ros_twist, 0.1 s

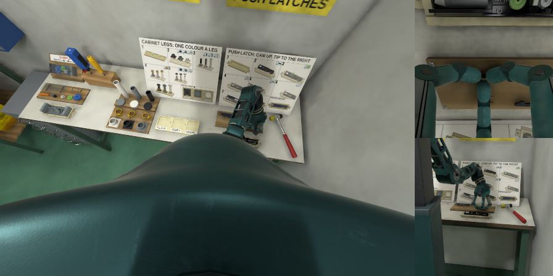R 465 -224 13, 0 0 -100, 61 79 0, 9, tips 0 -13 137, 11 6 137, -11 6 136. Camera 86 2 774, 37 1 -93, 3 -100 0

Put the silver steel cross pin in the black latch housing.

twist: {linear: {x: 0.000, y: 0.000, z: 0.000}, angular: {x: 0.00, y: 0.00, z: 0.00}}
gripper: {position: 0.000}
thumb: {thumb_x: 0.000, thumb_y: 0.031, thumb_z: -0.001}
index: {index_x: -0.022, index_y: -0.015, index_z: -0.001}
middle: {middle_x: 0.022, middle_y: -0.012, middle_z: 0.001}
